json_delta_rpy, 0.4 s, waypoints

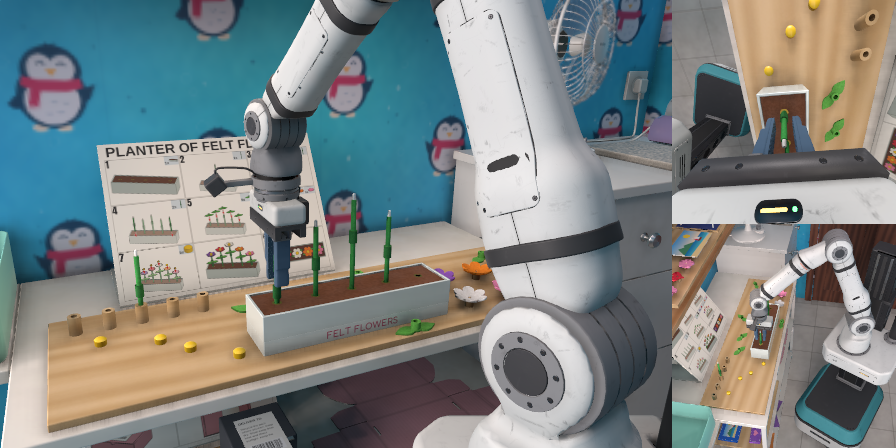R 336 -354 121, 0 0 -100, 42 -91 0, 24. Base. Camera 269 420 454, -2 -95 -31, -100 2 1

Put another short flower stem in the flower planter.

{"arm": {"position": {"x": 2.9, "y": -1.5, "z": 56.6}, "rotation": {"roll": -0.1, "pitch": -0.1, "yaw": 0.0}}}
